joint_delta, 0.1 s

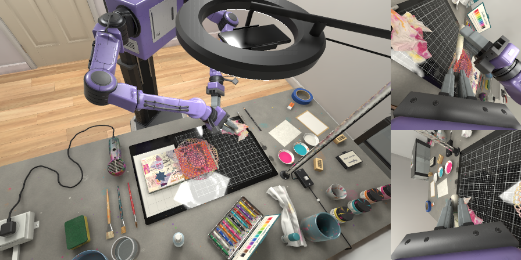R joints 84 61 73 102 39 22 99, 632 -215 128, 72 39 -58, -21 -67 -71, 15. L joints 65 17 92 94 29 40 81, 519 -165 129, 42 -71 -56, -21 -68 71, 14. Torso joints 742. Camera 704 -737 821, -25 51 -83, 86 51 6

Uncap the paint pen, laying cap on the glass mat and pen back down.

R504503497501503506496485 L503497497496503501495486
